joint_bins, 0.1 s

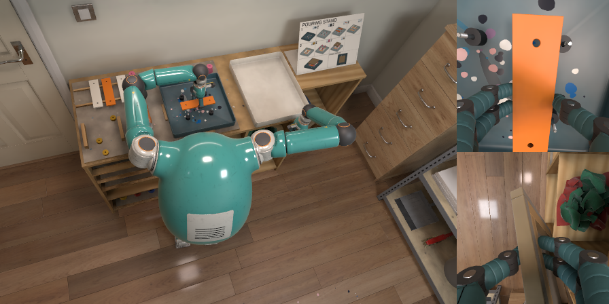R joints 107 119 -124 114 92 -51 -3, 302 -528 -14, 0 0 -100, 96 27 0, 9, tips 0 -13 144, 12 13 145, -12 12 146. L joints 105 35 -71 96 -92 92 -85, 462 -11 89, 0 1 -100, -98 -22 0, 40, tips 0 29 145, 12 -28 147, -12 -28 146. Torso joints 422. Base. Camera -519 127 1476, 44 -17 -88, -12 -98 13

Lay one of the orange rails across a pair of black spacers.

128 128 128 128 128 128 128 1 128 128 128 128 128 128 128 128 128 128 128 128 128 128 128 128 51 128 128 128 128 128 128 128 128 128 128 128 128 128
